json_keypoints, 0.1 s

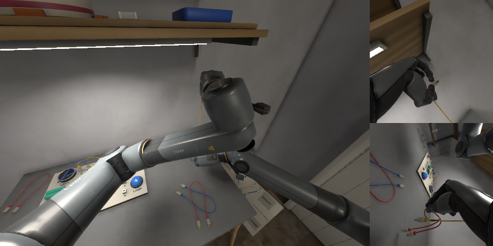R 503 -56 984, 55 30 -78, -26 95 18, 0, tips 16 42 125, 24 51 125, 6 48 125, -14 43 56. L 537 -88 1301, 67 0 -74, -74 0 -67, 1, tips 17 -32 108, 25 -55 109, 6 -45 65, -13 -42 58. Base. Head 0 36. Camera 138 0 1472, 81 0 -59, 0 -100 0
{"right": {"points": [436.3, -92.2, 1077.5, 505.4, -65.3, 982.6, 500.2, -46.4, 986.3], "thumb": [16.1, 42.2, 124.8], "index": [23.8, 50.9, 125.1], "middle": [5.6, 48.3, 125.4], "ring": [-13.5, 42.5, 56.2]}, "left": {"points": [456.7, -88.0, 1389.7, 529.2, -88.2, 1293.6, 544.7, -88.2, 1307.5], "thumb": [17.4, -32.3, 107.6], "index": [24.6, -54.5, 109.2], "middle": [5.6, -44.7, 65.0], "ring": [-13.5, -42.5, 58.2]}, "base": [0.0, 0.0, 0.000], "head": [0.002, 0.629]}

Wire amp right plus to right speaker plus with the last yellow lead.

{"right": {"points": [432.5, -92.3, 1073.4, 501.6, -65.5, 978.5, 496.4, -46.5, 982.2], "thumb": [17.6, 54.6, 121.1], "index": [23.7, 45.9, 123.6], "middle": [5.6, 43.8, 123.2], "ring": [-13.4, 42.4, 56.5]}, "left": {"points": [452.9, -88.3, 1395.6, 525.7, -88.3, 1299.7, 540.6, -88.3, 1313.1], "thumb": [17.9, -36.3, 105.7], "index": [24.6, -50.0, 106.3], "middle": [5.6, -44.8, 64.9], "ring": [-13.4, -42.6, 58.2]}}
